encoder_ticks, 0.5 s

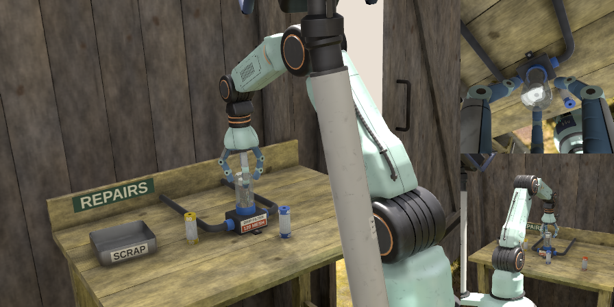R joints 17 19 86 3 65 143, 482 -150 966, -1 0 -100, -95 -31 1, 63, tips 0 -40 147, 34 20 147, -34 19 147. Torso joints 176. Base. Camera -421 810 1426, 67 -68 -28, -72 -69 -7
2246,2259,3030,2086,2789,3679,63,0,-40,147,34,20,147,-34,19,147,176,0,0,2048

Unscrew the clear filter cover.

2247,2262,3038,2088,2778,3943,29,0,-11,138,1,1,133,-1,0,133,176,0,0,2048
